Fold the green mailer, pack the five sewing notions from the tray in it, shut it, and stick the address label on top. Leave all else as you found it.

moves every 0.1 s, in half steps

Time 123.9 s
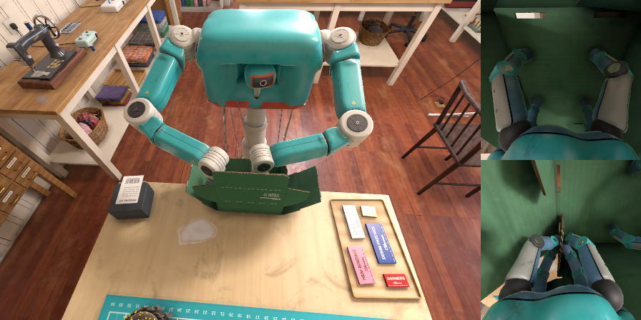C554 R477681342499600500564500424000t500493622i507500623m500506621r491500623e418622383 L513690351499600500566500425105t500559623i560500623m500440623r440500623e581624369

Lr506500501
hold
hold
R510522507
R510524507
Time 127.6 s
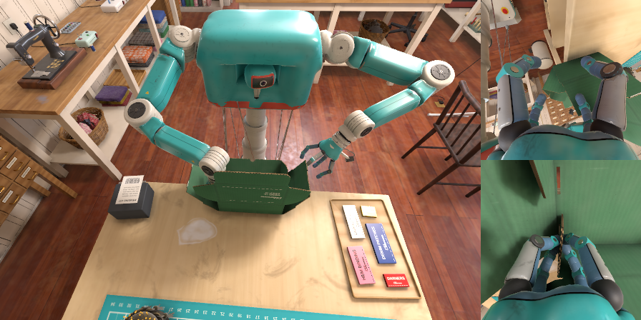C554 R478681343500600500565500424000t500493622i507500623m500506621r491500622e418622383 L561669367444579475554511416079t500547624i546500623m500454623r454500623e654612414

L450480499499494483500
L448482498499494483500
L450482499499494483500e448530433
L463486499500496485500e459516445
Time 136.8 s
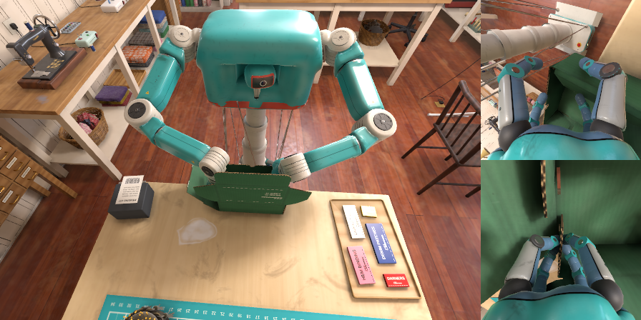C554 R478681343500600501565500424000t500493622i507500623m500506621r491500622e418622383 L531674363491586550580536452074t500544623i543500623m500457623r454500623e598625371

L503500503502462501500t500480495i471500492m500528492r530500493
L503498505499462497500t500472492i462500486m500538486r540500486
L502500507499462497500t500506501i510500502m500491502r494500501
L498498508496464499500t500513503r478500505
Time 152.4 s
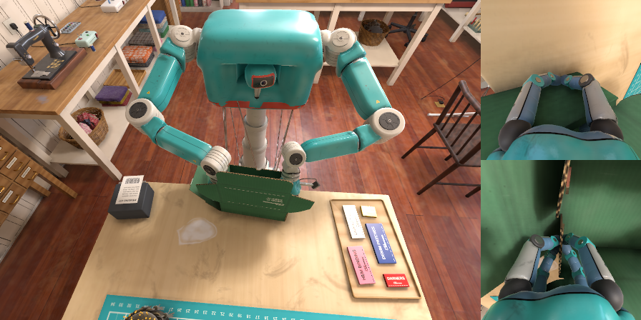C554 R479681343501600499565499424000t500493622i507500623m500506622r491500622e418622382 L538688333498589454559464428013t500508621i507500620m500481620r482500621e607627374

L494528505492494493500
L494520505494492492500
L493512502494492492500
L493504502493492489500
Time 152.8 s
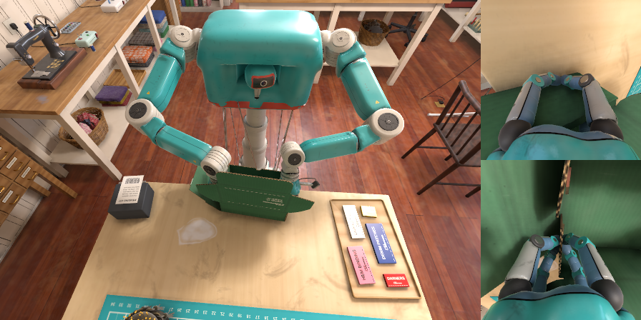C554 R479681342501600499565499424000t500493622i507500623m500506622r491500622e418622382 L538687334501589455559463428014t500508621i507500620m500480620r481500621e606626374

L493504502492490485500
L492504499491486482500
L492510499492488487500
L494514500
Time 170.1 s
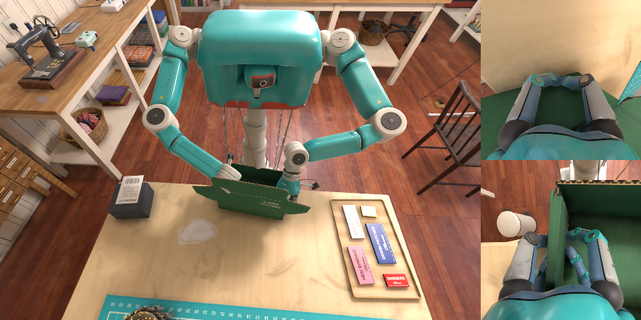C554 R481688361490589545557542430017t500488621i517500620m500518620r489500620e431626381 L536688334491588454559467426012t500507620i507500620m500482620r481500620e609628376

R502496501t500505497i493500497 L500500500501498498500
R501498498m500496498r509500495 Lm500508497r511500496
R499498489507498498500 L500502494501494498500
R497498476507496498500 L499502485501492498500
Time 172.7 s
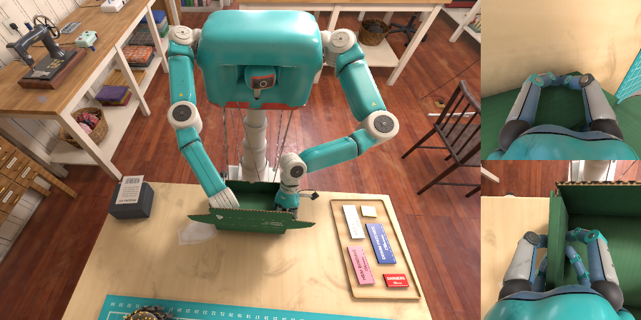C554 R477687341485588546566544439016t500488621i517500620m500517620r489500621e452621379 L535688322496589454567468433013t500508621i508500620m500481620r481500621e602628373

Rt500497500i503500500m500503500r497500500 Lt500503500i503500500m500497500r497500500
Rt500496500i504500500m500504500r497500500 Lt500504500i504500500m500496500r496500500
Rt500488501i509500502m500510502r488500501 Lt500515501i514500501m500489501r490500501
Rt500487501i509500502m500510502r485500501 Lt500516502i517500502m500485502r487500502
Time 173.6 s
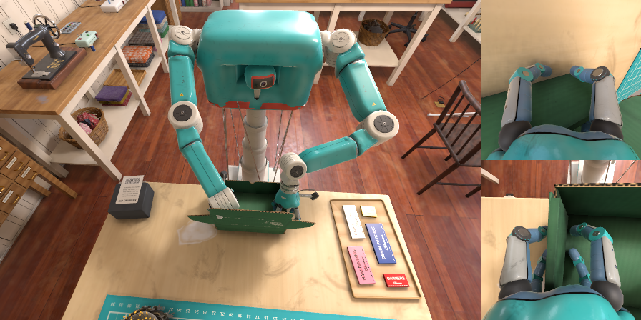C554 R477687341485587546566544439042t500472623i527500623m500528623r472500623e453621379 L535688322496589454567468433045t500528623i527500623m500469622r469500623e602628373

R501484503499502497500i501500500 L497486503501500498500m500494502
R501462503494504492500m500501500 L493466508505500497500m500493502
R501442504485506489500 L493444510511502497500m500497501
R499430508475506488500 L496430511518502497500m500504500
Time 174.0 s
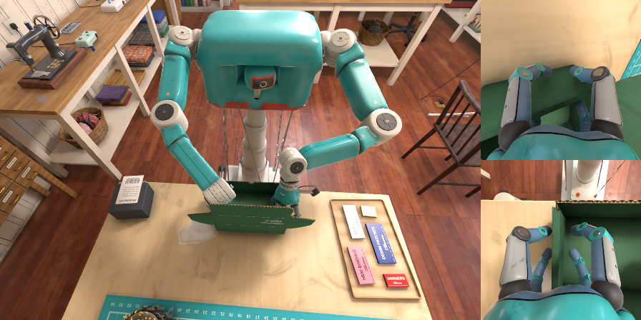C554 R477681341490591541566537435043t500472623i528500623m500528623r472500623e441619377 L534682323497591458566470432051t500528623i528500623m500463624r471500623e602624372

R499424510469504486500 L502424513524502497500m500507499
R494418513466504487500 L507418513530500497500m500508499
R486414523466504489500 L517416512532500498500
R470416541466502494500e404456524 L547420511526500498500
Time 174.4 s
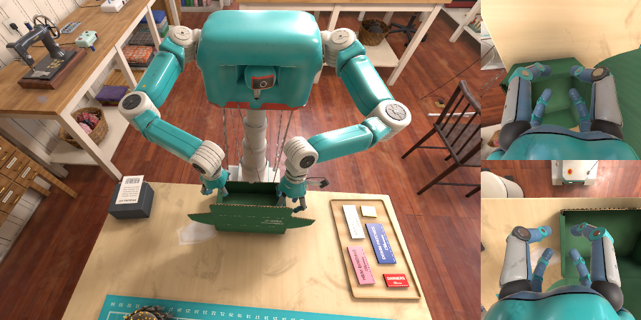C554 R476664343500599517566513426043t500472623i528500623m500528623r472500623e419612379 L536665326498597477565484426044t500528623i528500623m500470623r471500623e601614369

R458420554469500499500e408458532 L574426511520500498500
R453420561472500502500e417460537 L587428511515500499500
R453420563472500502500e427460540 L587432509513500498500
R451422562472498502500e432454543 L587434509513500498500
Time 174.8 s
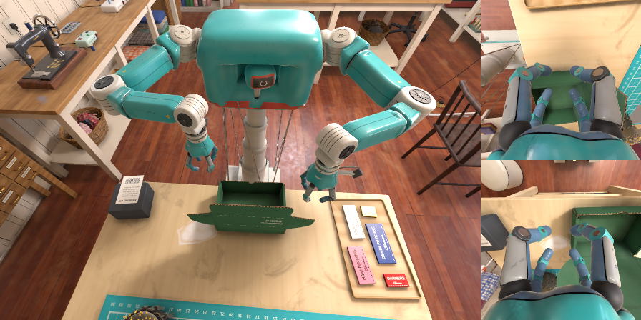C554 R466647354500600494565495425043t500472623i528500623m500528623r472500623e400603387 L553650328500599490565492424043t500528623i528500623m500471623r471500623e613605372

R456432553476498503500 L587432509515498500500
R475462532 L589432509515498500500
R494486511497500501500 L577440508513500498500
R502496501e503500497 L543464503e519472512
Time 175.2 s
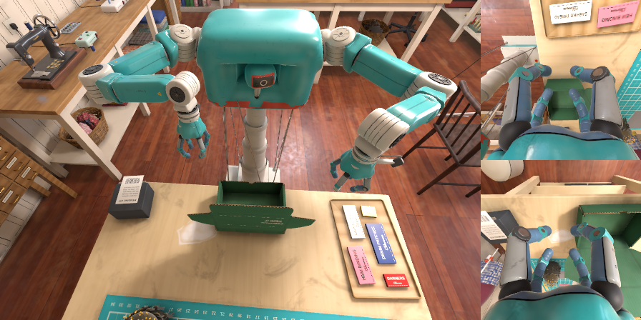C554 R460638361499598482566487426043t500472623i528500623m500528623r472500623e392597393 L571636331500600500565500424043t500528623i528500623m500471623r471500623e624597377

hold
L499496502
hold
hold
hold
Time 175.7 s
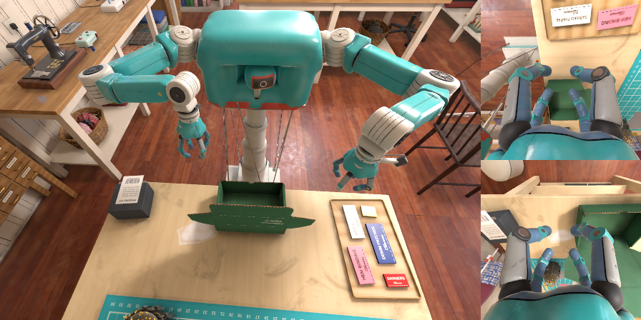C554 R460638361499598482566488426043t500472623i528500623m500528623r472500623e393597393 L573635331500600501565500424043t500528623i528500623m500471623r471500623e625596378

L499496504
R501496503
hold
hold
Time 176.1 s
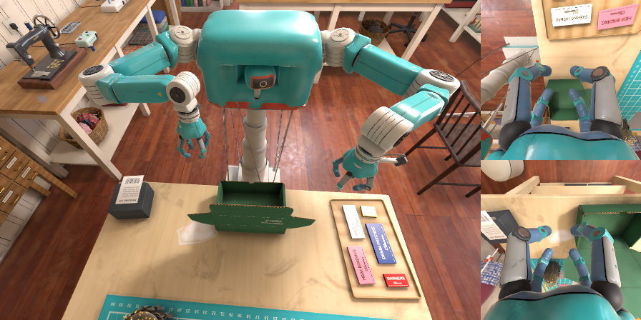C554 R460638361499598483566488426043t500472623i528500623m500528623r472500623e393597393 L573635331500600501565500424043t500528623i528500623m500471623r471500623e625596378

hold
hold
B501500499
B501500497
B502500494
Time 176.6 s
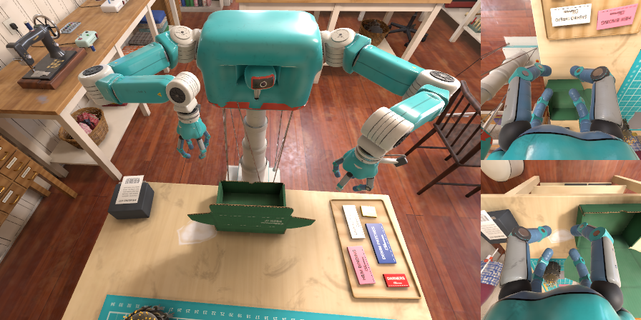C554 R460638361499598483566488426043t500472623i528500623m500528623r472500623e393597393 L573635330500600501565500424043t500528623i528500623m500471623r471500623e625596378

B503500491
B504500489
B505499488
B506499487
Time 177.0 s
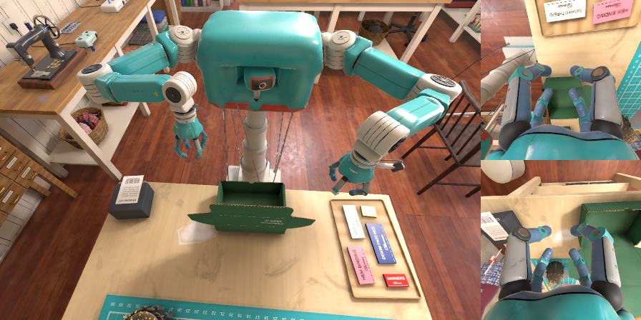C554 R457638361498598483563488424043t500472623i528500623m500528623r472500623e391597394 L569635327500600501563500422043t500528623i528500623m500471623r471500623e623596373

B506498487
B506497487
B507497486
B508496486
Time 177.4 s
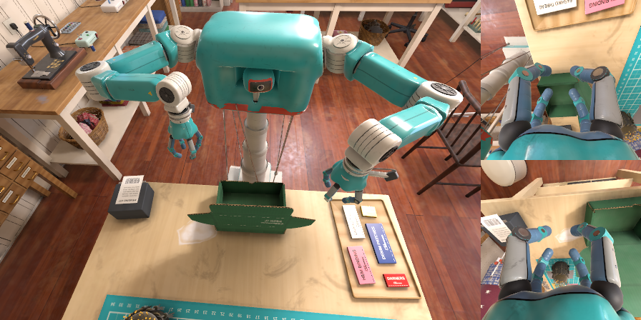C554 R453638361497598483560488421043t500472623i528500623m500528623r472500623e389597397 L563635322500600500559500419043t500528623i528500623m500471623r471500623e619596365

B508495486
B508495486
B508494486
B508493486
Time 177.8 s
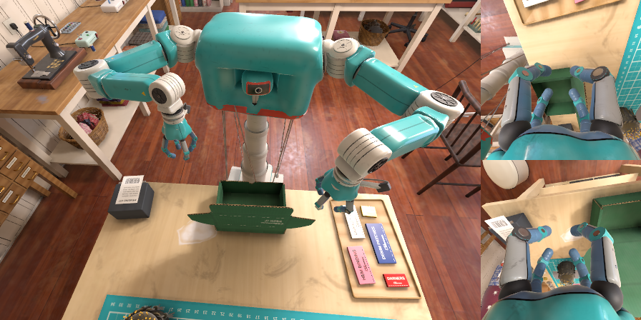C554 R448638360496598483556488418043t500472623i528500623m500528623r472500623e386597400 L556635315500600501554500416043t500528623i528500623m500471623r471500623e614596356

B508492486
B508492486
B508491486
B507490487
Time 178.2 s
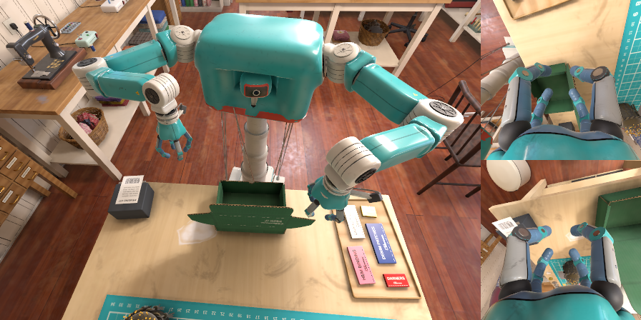C554 R444638360496598483551488415043t500472623i528500623m500528623r472500623e384597403 L549635310501600501550500414043t500528623i528500623m500471623r471500623e610596347

B507489488
B507489488
B506488491
B506488492
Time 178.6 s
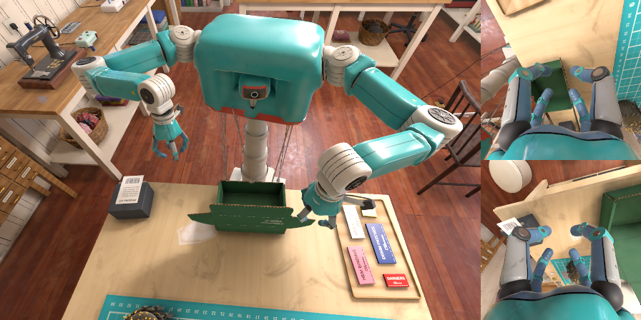C554 R441638360495598483549488414043t500472623i528500623m500528623r472500623e382597405 L545635306501600501548500412043t500528623i528500623m500471623r471500623e606596342

B506488492
B505487494
B504487495
hold
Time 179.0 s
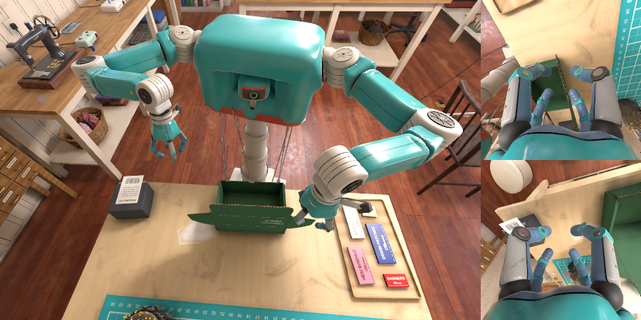C554 R440638360495598483548488413043t500472623i528500623m500528623r472500623e382597406 L543635305501600500546500411043t500528623i528500623m500471623r471500623e604596339

hold
hold
B503487495
B504487494
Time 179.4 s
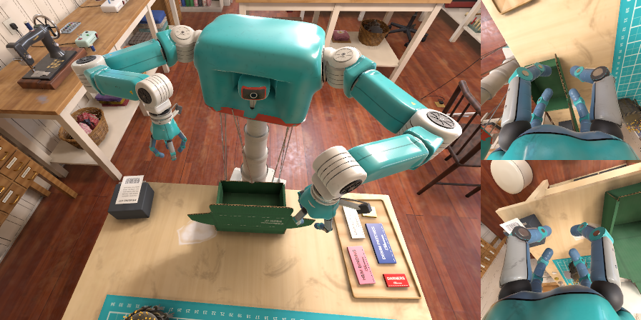C554 R439638360495598483547488413043t500472623i528500623m500528623r472500623e382597407 L542635305501600501546500411043t500528623i528500623m500471623r471500623e604596339

B504486495
B504486497
B505486496
B506486495
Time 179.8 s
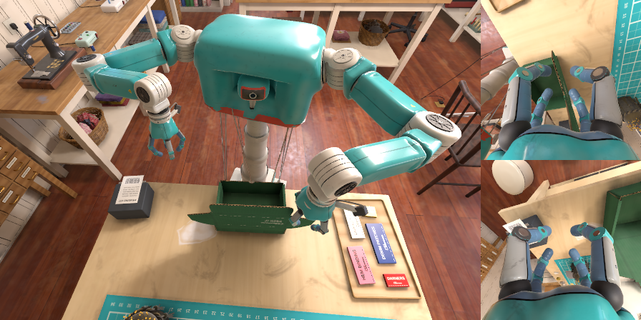C554 R438638361495598483546488412043t500472623i528500623m500528623r472500623e381597408 L540635304501600500545500410043t500528623i528500623m500471623r471500623e602596336

B506485496
B506485497
B506485495
B507485494
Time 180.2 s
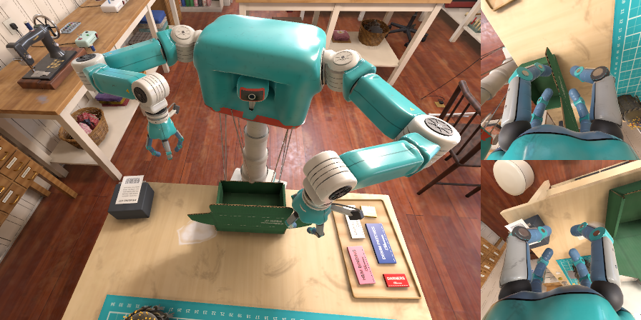C554 R437638361494598483544488411043t500472623i528500623m500528623r472500623e380597409 L537635302501600500543500410043t500528623i528500623m500471623r471500623e600596334

B507484493
B507484494
B508484493
B508483492
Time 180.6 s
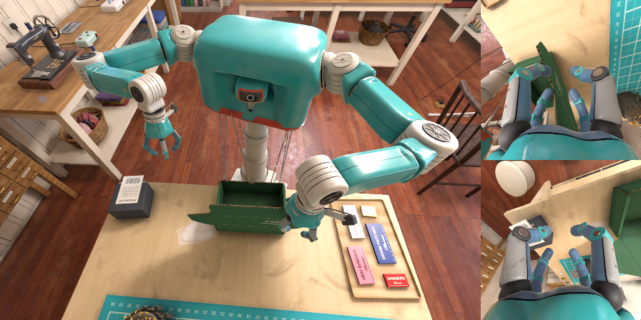C554 R434638361494598484541488410043t500472623i528500623m500528623r472500623e379597411 L533635299501600500540500408043t500528623i528500623m500471623r471500623e597596330

B508483494
B508483493
R501496504 B508482493
B508482493
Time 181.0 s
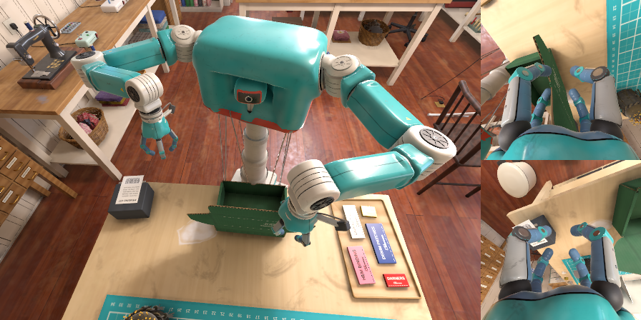C554 R432638362493598484539488409043t500472623i528500623m500528623r472500623e378597413 L529635297501600500538500407043t500528623i528500623m500471623r471500623e594596326

R499498502 L499498502 B508481493
B508481494
B508481495
B508480495
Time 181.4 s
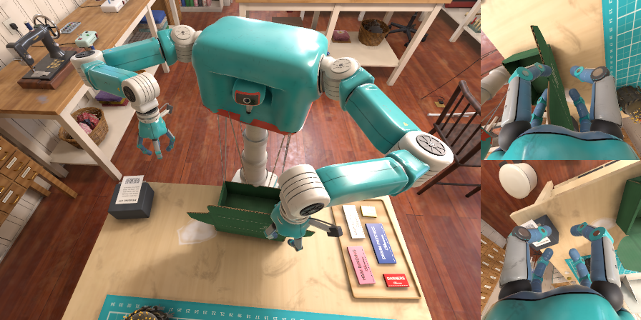C554 R430638362493598484537488408043t500472623i528500623m500528623r472500623e377597415 L525635295501600500536500407043t500528623i528500623m500471623r471500623e590596322

B507480495
B507480497
B507479496
B506479496
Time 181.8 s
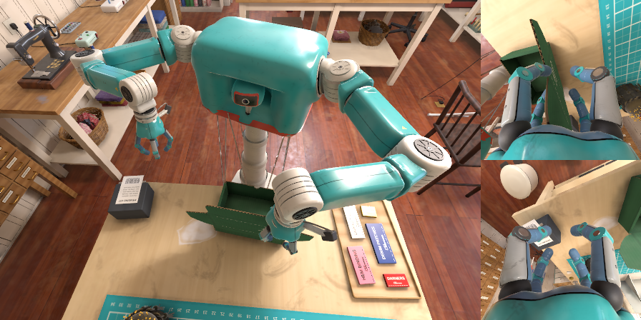C554 R428638362493598484535488407043t500472623i528500623m500528623r472500623e376597416 L522635293501600500534500406043t500528623i528500623m500471623r471500623e588596319

B506479497
B506479495
B505479497
B505479497
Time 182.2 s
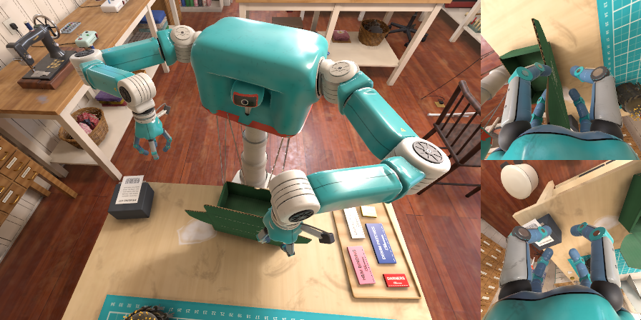C554 R427638362493598484534488407043t500472623i528500623m500528623r472500623e376597416 L521635292501600500533500406043t500528623i528500623m500471623r471500623e586596317

B505479496
hold
hold
hold
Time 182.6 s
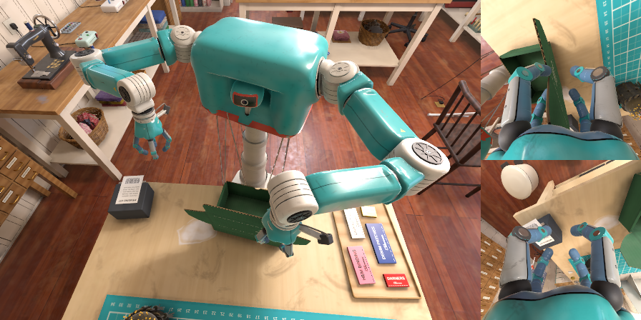C554 R427638362492598484534488407043t500472623i528500623m500528623r472500623e376597416 L520635292501600500533500405043t500528623i528500623m500471623r471500623e586596316

hold
L508498502t500502500i501500500m500499500r499500500 B500500500
L545494504500494500500t500510500i510500500m500491500r491500500
L589490511499490502500t500518500i518500500m500482500r482500500
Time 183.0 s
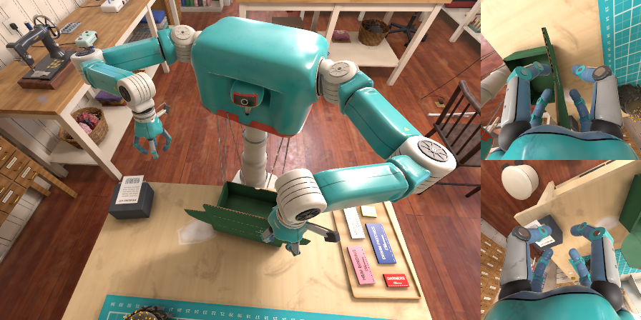C554 R426638363492598484534488407043t500472623i528500623m500528623r472500623e376597417 L526634293500600500535500406052t500533623i532500623m500468623r468500623e589595318

L609490507500486500500t500524500i525500500m500476500r476500500
L610494505502486501500t500526500i528500500m500472500r472500500
R500498500 L607492507502486501500t500527500i529500500m500471500r471500500
R501496503 L610490510500488500500t500518500i521500499m500478499r478500499
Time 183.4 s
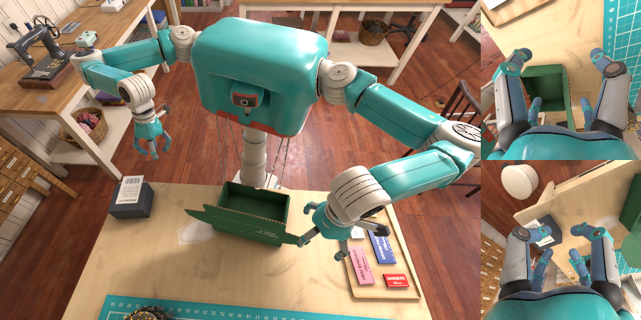C554 R426638362493598484534488407043t500472623i528500623m500528623r472500623e376597416 L550634294500600500545500410117t500565624i565500624m500435624r435500624e610592326

L610490510500488500500t500509500i512500499r488500499
L609492507500486500500t500505499
L605494506500486500500
L605492506500486500500
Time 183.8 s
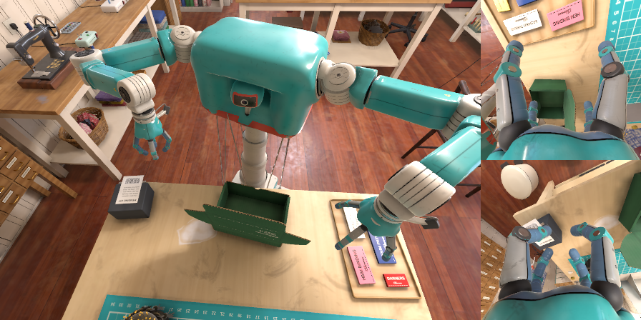C554 R427638361493598484534488407043t500472623i528500623m500528623r472500623e376597416 L573632295500600500553500415126t500573623i573500623m500427623r428500623e626586340

R501496504 L607490507500488500500
L608490509500488500500
L608490509500486500500
L607492507500486500500
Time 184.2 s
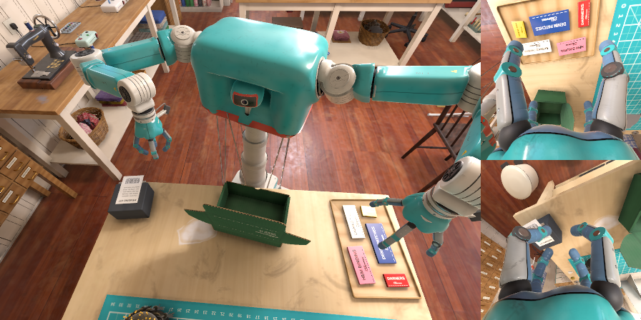C554 R427638362492598484534488407043t500472623i528500623m500528623r472500623e376597416 L597631297500600500561500421126t500573623i573500623m500427623r428500623e635576356

L607492507500486500500
L601492507500488500500
L563492505498492499500
hold
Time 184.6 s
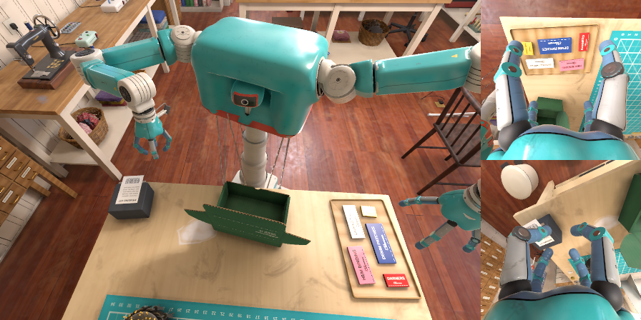C554 R427638362492598484534488407043t500472623i528500623m500528623r472500623e376597416 L613630298500600500567500425126t500573623i573500623m500427623r428500623e637569366

L502498501500500500500
hold
hold
L500532506500532500500t500495500i496500500m500504500r505500500
